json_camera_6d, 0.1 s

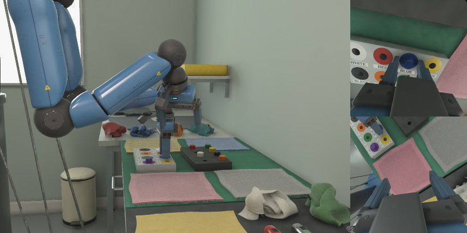R 15 23 1006, 11 80 58, 97 5 -25, 94. L -39 136 1306, -1 99 15, 19 15 -97, 44. Base. Camera 1181, 1 -99 -15
{"right": {"position": [0.015, 0.023, 1.006], "rotation": [0.230, -0.592, 0.773, 0.967, 0.050, -0.249], "gripper": 0.094}, "left": {"position": [-0.039, 0.136, 1.306], "rotation": [0.982, -0.019, 0.187, 0.188, 0.153, -0.970], "gripper": 0.044}, "base": [0.000, 0.000, 0.000]}

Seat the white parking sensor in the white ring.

{"right": {"position": [0.015, 0.024, 1.006], "rotation": [0.230, -0.591, 0.773, 0.967, 0.051, -0.249], "gripper": 0.094}, "left": {"position": [-0.039, 0.131, 1.305], "rotation": [0.982, -0.019, 0.187, 0.188, 0.152, -0.970], "gripper": 0.044}, "base": [0.000, 0.000, 0.000]}
